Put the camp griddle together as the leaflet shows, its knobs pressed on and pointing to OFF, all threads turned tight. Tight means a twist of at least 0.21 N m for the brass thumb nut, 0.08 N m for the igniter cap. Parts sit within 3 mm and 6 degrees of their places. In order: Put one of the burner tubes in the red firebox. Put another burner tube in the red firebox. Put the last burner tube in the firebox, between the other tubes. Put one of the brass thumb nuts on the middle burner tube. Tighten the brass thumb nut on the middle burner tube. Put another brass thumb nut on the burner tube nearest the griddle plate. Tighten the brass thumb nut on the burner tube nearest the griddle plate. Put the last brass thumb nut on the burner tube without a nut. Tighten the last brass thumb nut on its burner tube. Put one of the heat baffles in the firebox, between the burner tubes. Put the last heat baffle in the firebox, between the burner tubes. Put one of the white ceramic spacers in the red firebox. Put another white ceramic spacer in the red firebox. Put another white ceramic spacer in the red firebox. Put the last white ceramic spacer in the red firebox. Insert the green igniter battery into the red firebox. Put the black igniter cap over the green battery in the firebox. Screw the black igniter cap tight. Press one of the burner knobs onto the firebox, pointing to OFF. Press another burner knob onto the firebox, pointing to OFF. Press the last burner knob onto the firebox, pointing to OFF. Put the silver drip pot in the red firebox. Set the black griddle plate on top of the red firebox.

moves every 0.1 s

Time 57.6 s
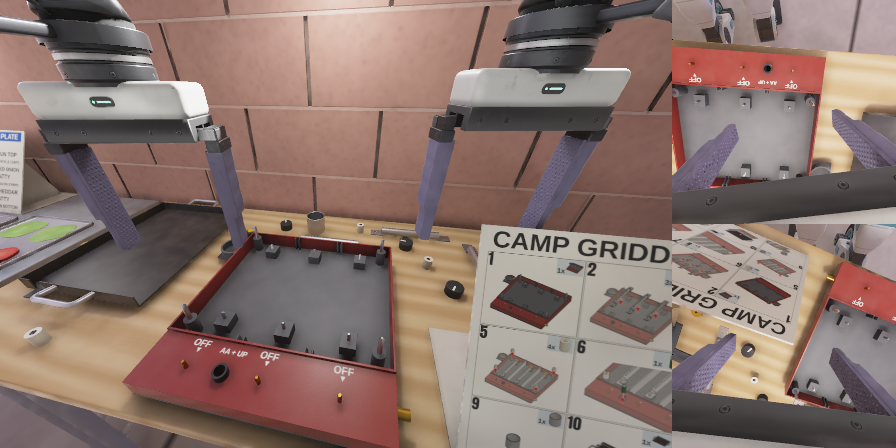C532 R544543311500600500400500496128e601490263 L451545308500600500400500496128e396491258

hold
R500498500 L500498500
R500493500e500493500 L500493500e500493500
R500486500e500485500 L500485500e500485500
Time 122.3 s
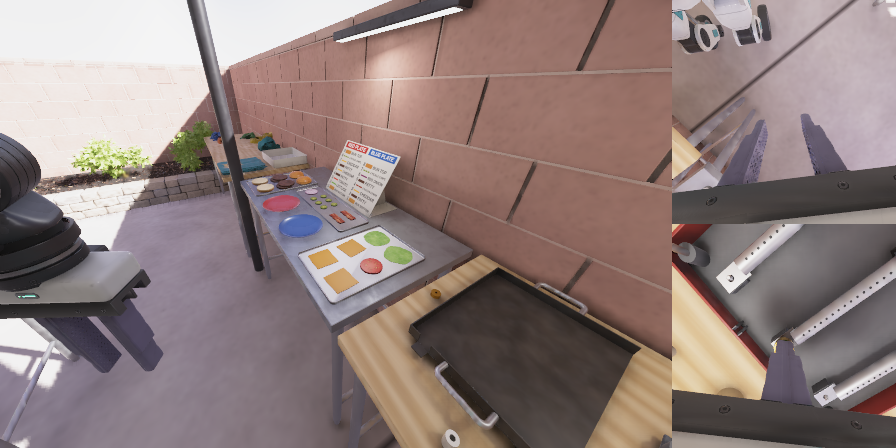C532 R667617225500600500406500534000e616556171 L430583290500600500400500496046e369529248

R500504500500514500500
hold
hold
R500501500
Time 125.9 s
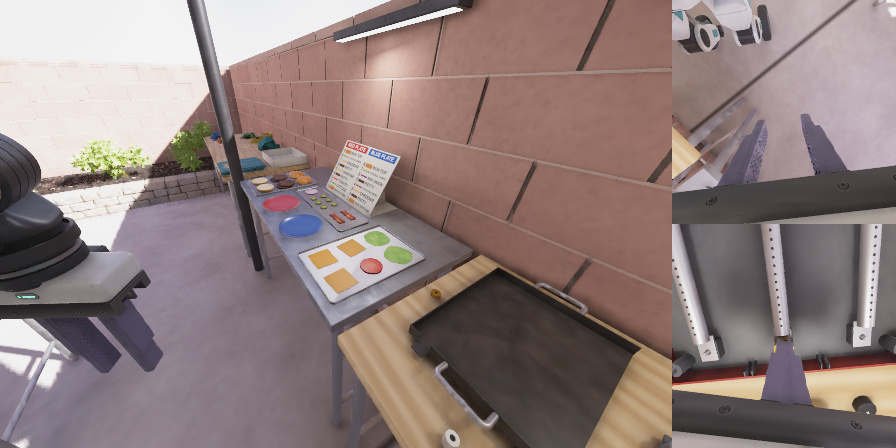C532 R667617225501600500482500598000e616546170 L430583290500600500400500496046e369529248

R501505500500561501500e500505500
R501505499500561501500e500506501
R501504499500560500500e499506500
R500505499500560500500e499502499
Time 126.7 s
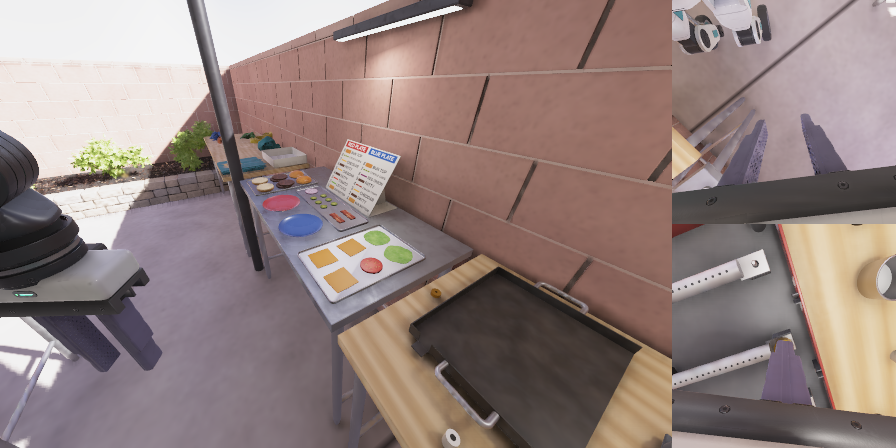C532 R667617225501600500600499495000e616548171 L430582290500600500400500496046e369529248

R500504499500560501500e499506500
R500505499500560501500e499505500
R500505499500561500500e499504499
R500505499500561500500e498503498
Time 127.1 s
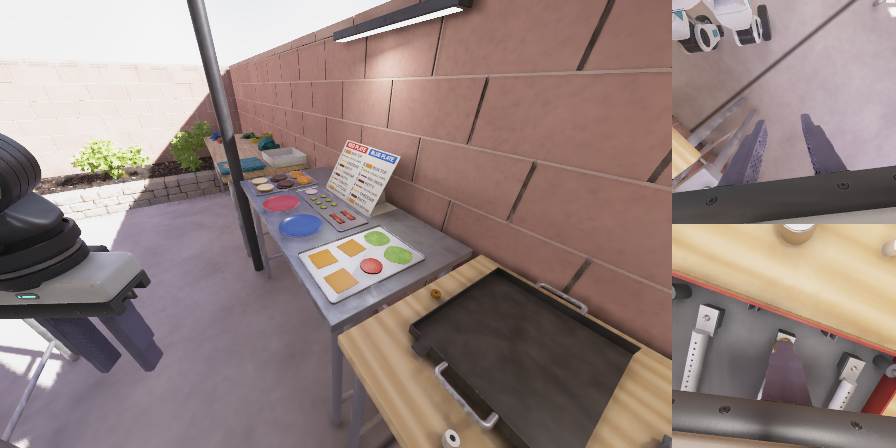C532 R668617225501600500559500419000e616550171 L430583290500600500400500496046e369529248

R499505499500560500500e498507499
R499505499500560501500e499506500
R499505499500561501500e499506500
R499505499500561501500e499507500
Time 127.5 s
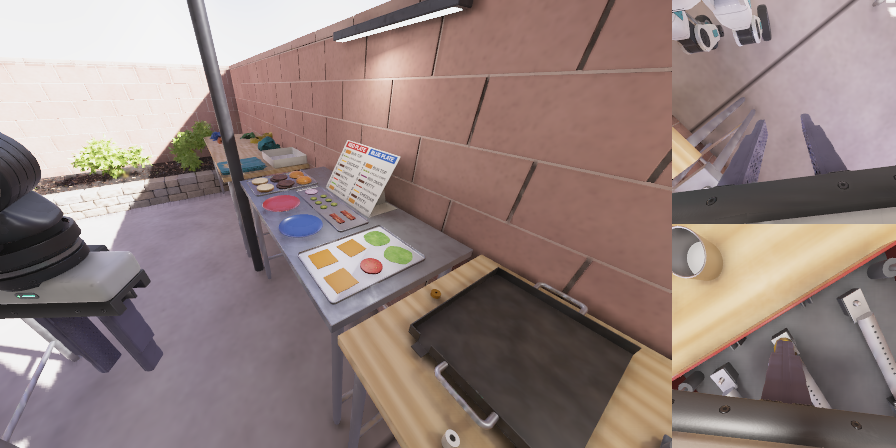C532 R668617225500600500474500403000e616553171 L430583290500600500400500496046e369529248

R499505499500560500500e499506500
R499505499500560500500e499506500
R499505500500561501500e499509501
R499505500500561501500e499509501
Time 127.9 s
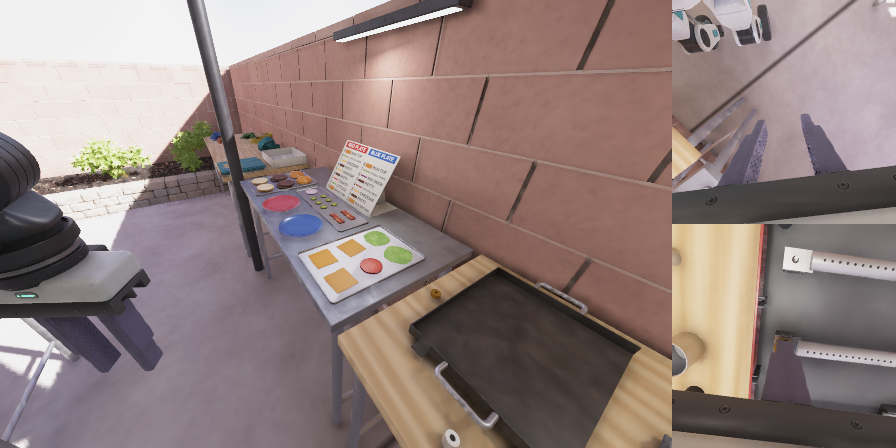C532 R668618225500600500408500460000e615555171 L430583290500600500400500496046e369529248

R499505500500560501500e499508501
R500504500500560500500e499508501
R500505500500557500500e498508500
R500504500500536500500e498508500
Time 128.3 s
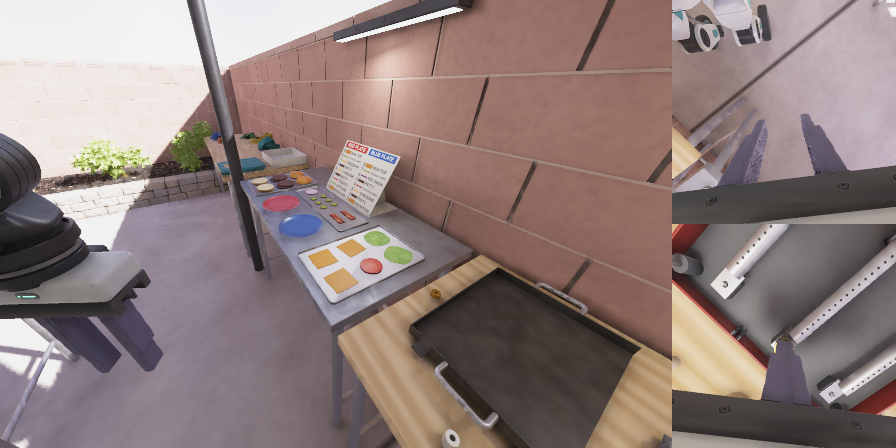C532 R668618225501600500408501540000e615558172 L430583290500600500400500496046e369529248

Re499504500
R500504500500503501500
hold
hold
R500501500
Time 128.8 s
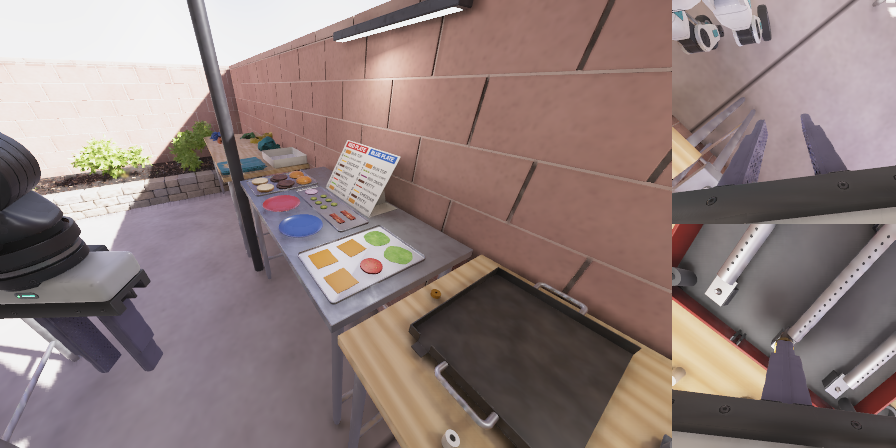C532 R667618225500600500410500544000e615559172 L430583290500600500400500496046e369529248

R500499500500497500500
R500498500500476500500
R500498500500453500500e500493498
R500500500500443500500
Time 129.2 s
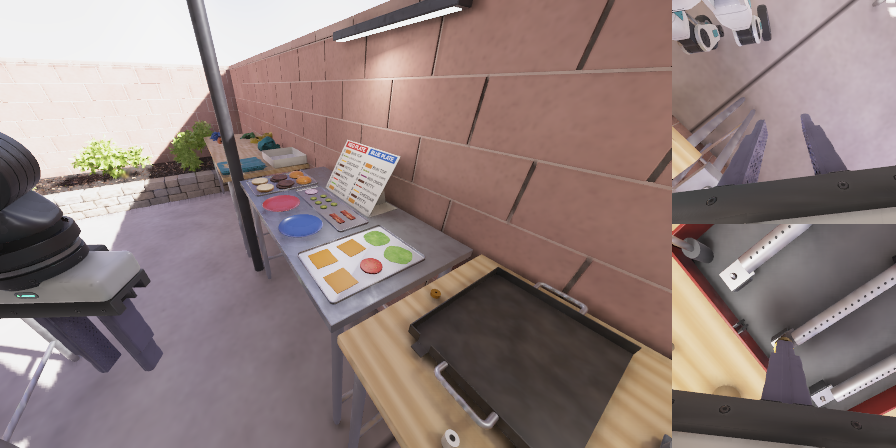C532 R667617225500600500400500510000e615557171 L430582290500600500400500496046e369529248

R500500500500441500500e499495498
R500500500500441500500
R500500500500441500500e499495498
R500500500500441500500
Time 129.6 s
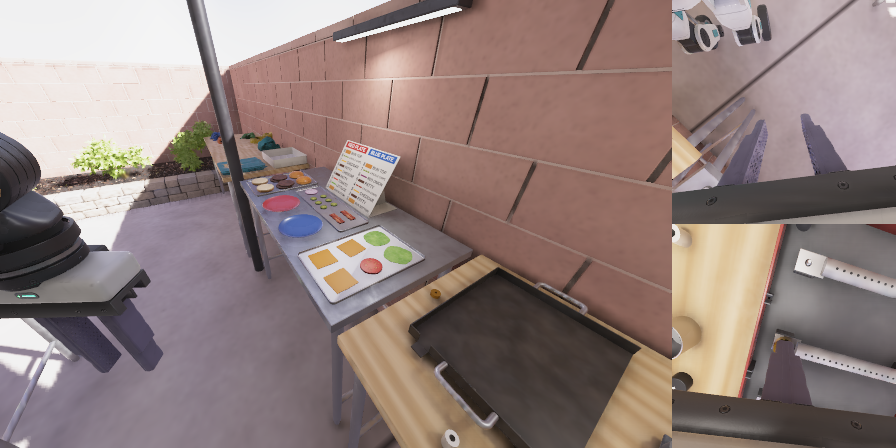C532 R667617225500600500430500429000e615554171 L430583290500600500400500496046e369529248

R500500500501441500500e499495498
R500500500500441500500e499499499
R501500500500441500500
R500501500500441500500e500494499
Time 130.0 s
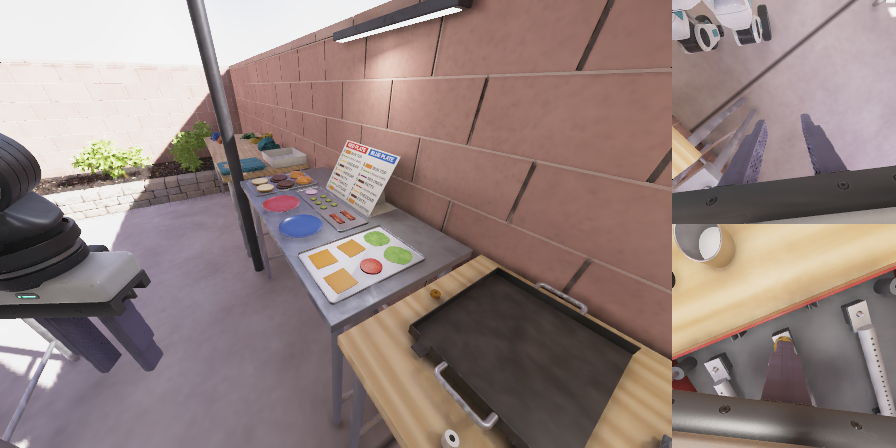C532 R667617225500600500512500401000e615552171 L430583290500600500400500496046e369529248

R500501500500441500500e499496498
R500500500500441500500
R500499500500441500500e500498500
R500500500500441500500
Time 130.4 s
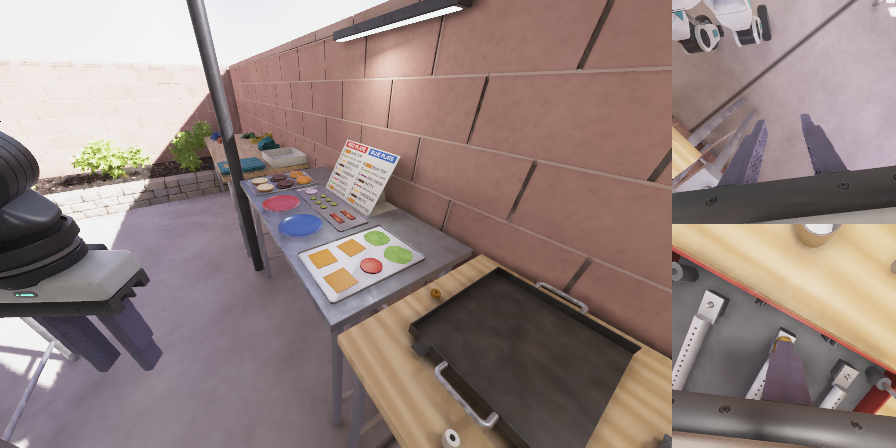C532 R667617225500600500585500447000e615550171 L430582290500600500400500496046e369529248

R500501500500441500500e500498500
R500500500500441500500
R500500500500441500500e500499500
R500500500500441500500
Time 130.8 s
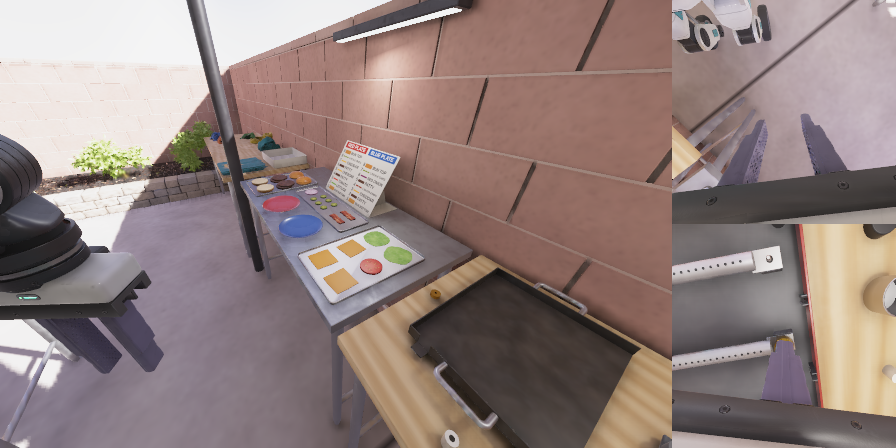C532 R667618225500600500594500533000e615549170 L430583290500600500400500496046e369529248

R500500500500441500500e500498500
R500500500500441500500
R500500500500441500500e500499500
R500500500500441500500
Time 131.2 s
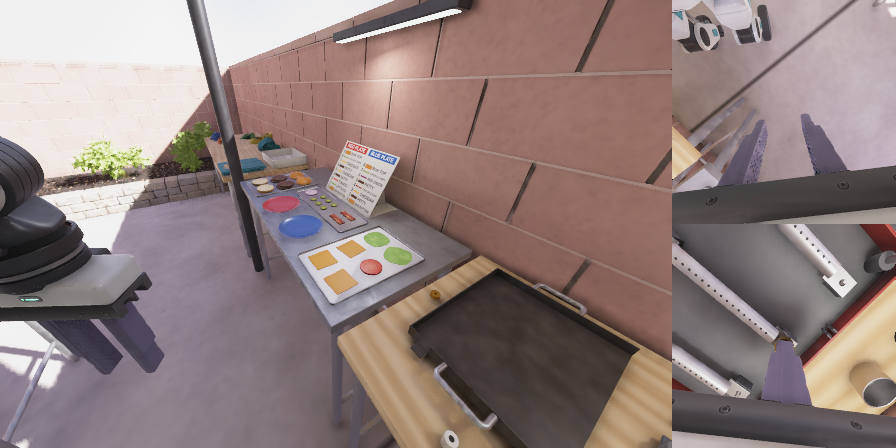C532 R667618225500600500533500594000e615549170 L430584290500600500400500496046e368530248

R500500500500441500500e500499500
R500500500500441500500
R500501500500445500500e501500501
R500503500499465500500
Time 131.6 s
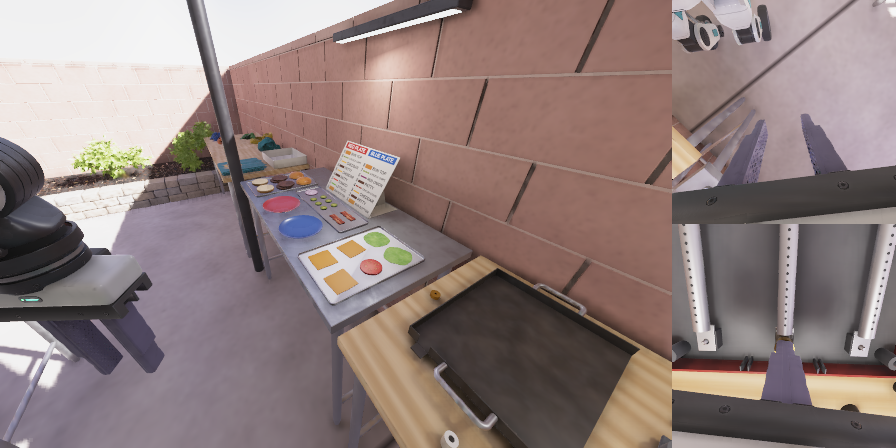C532 R667618225500600501449499586000e615548170 L430584290500600500400500496046e368530248

R500505500500492500500
R500504500500523500500
R500505500500547500500e500504500
R500505500500558500500e500505500
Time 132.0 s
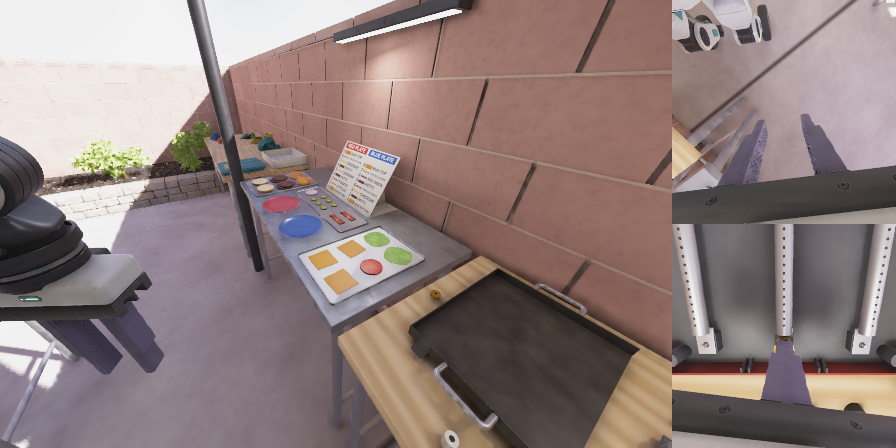C532 R667618225500600500471500596000e616548171 L430583290500600500400500496046e369529248

R500505500500561500500e499504499
R500505500500561500500e499503499
R500505499500560500500e499506500
R500505499501560500500e499506500
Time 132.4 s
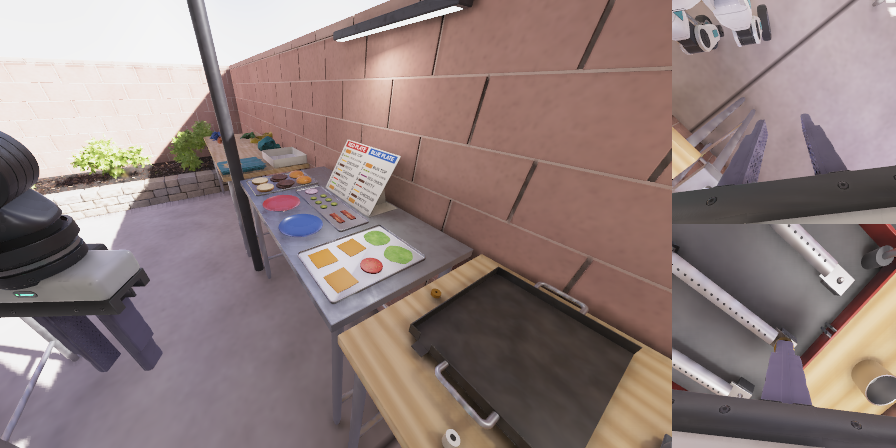C532 R667618225500600500557500582000e616549171 L430583290500600500400500496046e369529248

R500505499501561500500e499502499
R500505499500561500500e500504500
R500505499500560501500e500507501
R500505499500560501500e499506500
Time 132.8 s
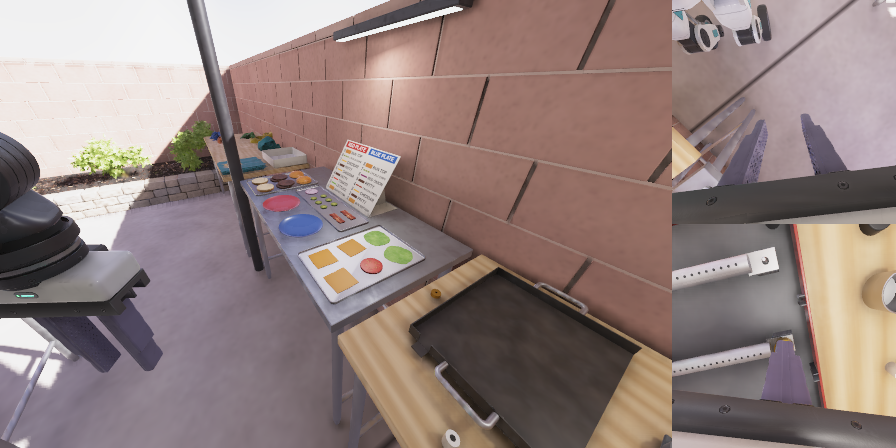C532 R667618225500600500600500507000e616550171 L430583290500600500400500496046e369529248

R500505499500561500500e499503499
R500504499500561500500e499504499
R500505499500561500500e499507500
R500505499500561500500e499506500
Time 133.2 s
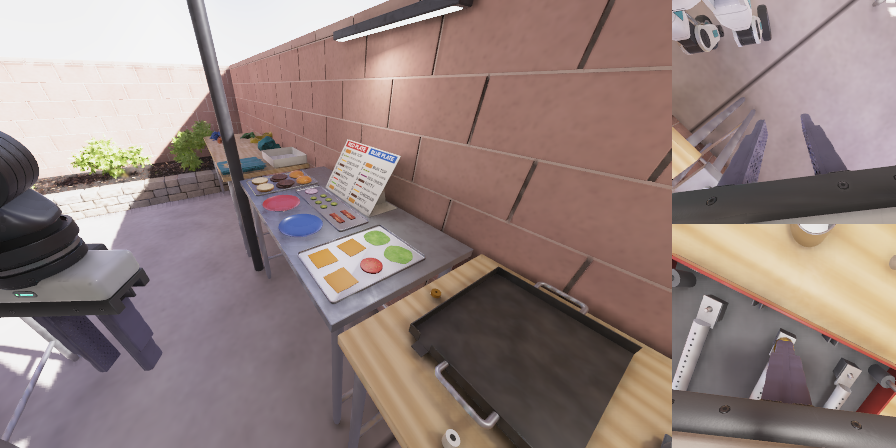C532 R667617225500600500568500426000e616551171 L430582290500600500400500496046e369529248

R500505499500560500500e499505500
R500505499500560501500e498506499
R500505499500561500500e498509500
R499504499500561500500e498509500
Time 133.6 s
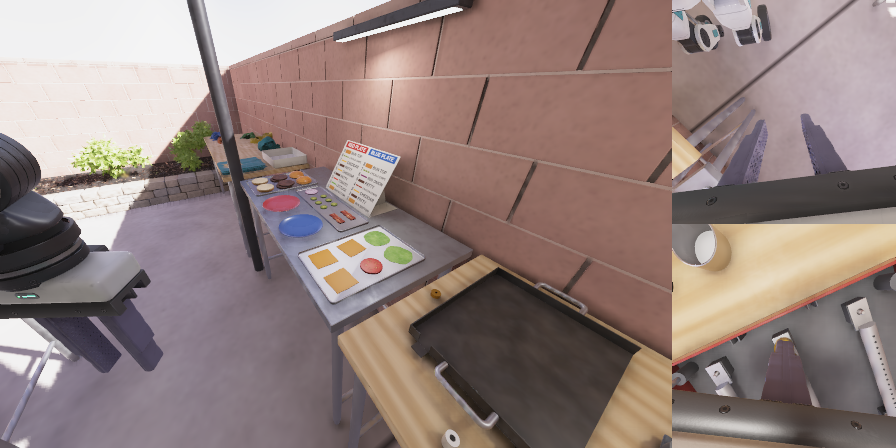C532 R668618225500600500485500401000e616554171 L430583290500600500400500496046e369529248

R499505499500560500500e498506499
R499505499500560501500e499507500
R499505499500561501500e499509501
R499505499500561500500e499508501
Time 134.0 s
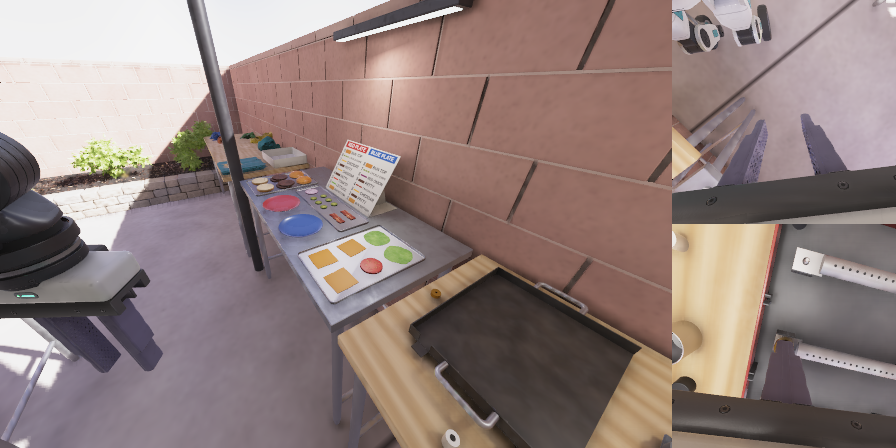C532 R668618225500600500413500450000e615557171 L430583290500600500400500496046e369529248

R499505500500560500500e498510501
R500505500500560501500e499510502
R500505500501557501500e499510502
R500504500500536500500
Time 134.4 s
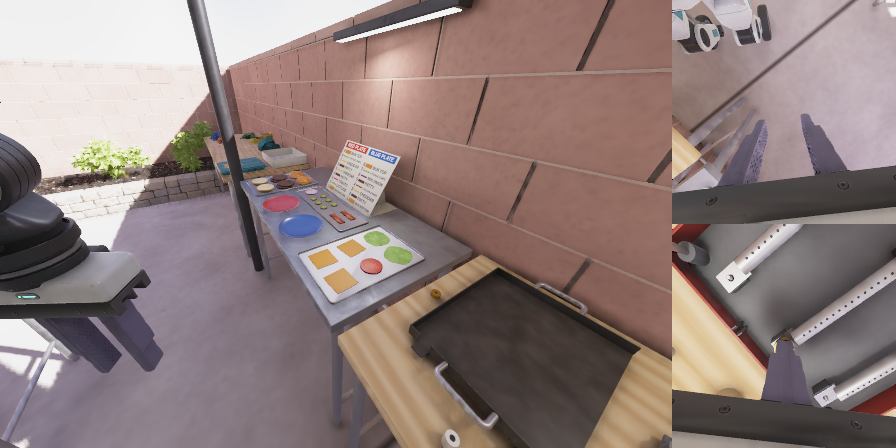C532 R668618225500600500406500534000e615560172 L430583290500600500400500496046e369529248

R500504500500514500500
hold
hold
R500501500
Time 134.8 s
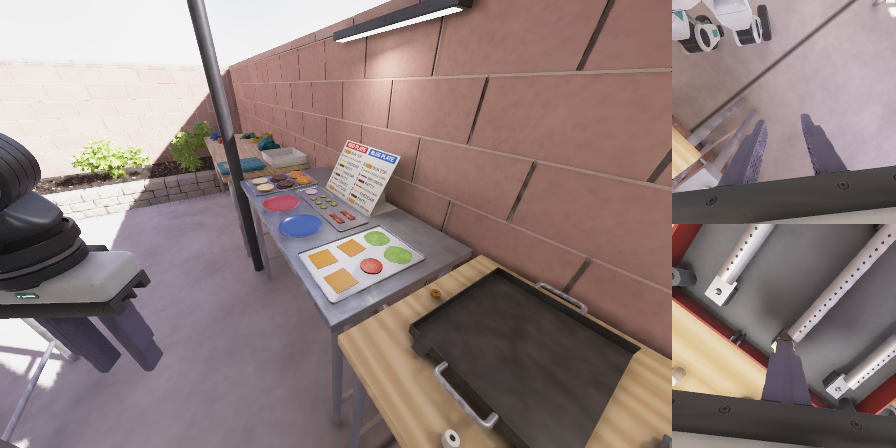C532 R667618225500600500411500545000e615561172 L430583290500600500400500496046e369529248

R500499500500496500500
R500498500500476500500
R500498500500454500500e500493498
R500500500500443500500
